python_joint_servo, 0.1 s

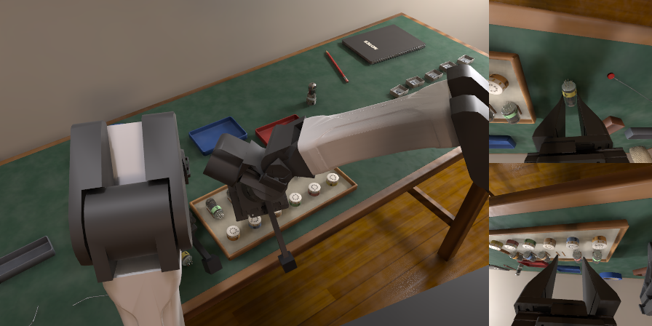R joints 54 45 74 39 124 51, 418 74 54, 63 -8 -77, 8 100 -3, 44. L joints 11 24 113 29 99 34, 415 233 13, 26 11 -96, -40 92 0, 21. Camera -59 261 686, 67 -24 -70, -36 -93 -3
right.servo_j([0.936, 0.786, 1.286, 0.683, 2.162, 0.888])
right.gripper.move(0.044)
left.servo_j([0.195, 0.428, 1.968, 0.512, 1.730, 0.589])
left.gripper.move(0.021)

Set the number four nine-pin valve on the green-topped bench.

right.servo_j([0.937, 0.785, 1.304, 0.653, 2.174, 0.888])
left.gripper.move(0.034)
